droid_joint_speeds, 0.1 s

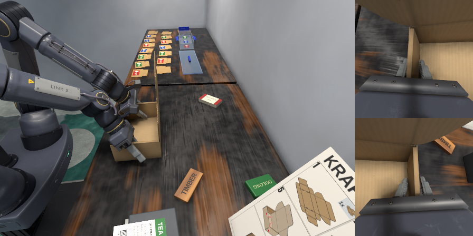R joints -35 32 -11 106 -62 44 63, 518 -113 808, 51 -25 -82, 0 -96 29, 34. L joints -56 38 -45 108 -36 28 40, 523 133 807, 52 22 -83, -4 -96 -29, 31. Torso joints 331. Base. Camera 598 -567 1307, 8 78 -61, 99 -12 -2

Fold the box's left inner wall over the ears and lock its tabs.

[0.09, -0.27, 0.15, -0.04, 0.31, -0.01, -0.26, 0.55, 0.09, -0.41, 0.19, -0.07, 0.19, 0.21, -0.29, 0.55, 0.004, 0.000, 0.000, 0.00]
